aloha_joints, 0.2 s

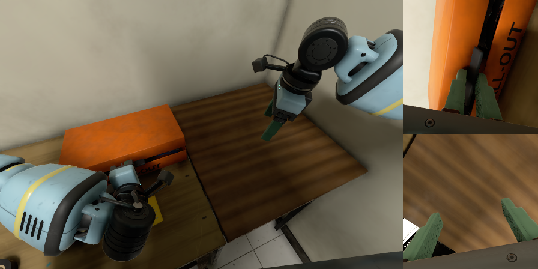R joints 103 47 -65 107 86 -97 -10, 508 -214 969, 7 16 -98, 92 -39 0, 80. L joints 108 28 -117 133 12 -113 34, 465 159 882, 86 26 -45, -43 -13 -89, 14. Torso joints 403. Base. Head -6 49. Camera 193 -8 1305, 66 -7 -75, -10 -100 0
[1.893, 0.491, -2.042, 2.321, 0.210, -1.979, 0.597, 0.12, 1.797, 0.821, -1.130, 1.862, 1.510, -1.694, -0.173, 0.73, 0.403, 0.000, 0.000, 0.000, -0.099, 0.850]

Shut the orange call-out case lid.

[1.882, 0.483, -2.059, 2.312, 0.185, -1.989, 0.606, 0.12, 1.797, 0.821, -1.130, 1.862, 1.509, -1.693, -0.173, 0.73, 0.403, 0.000, 0.000, 0.000, -0.100, 0.849]
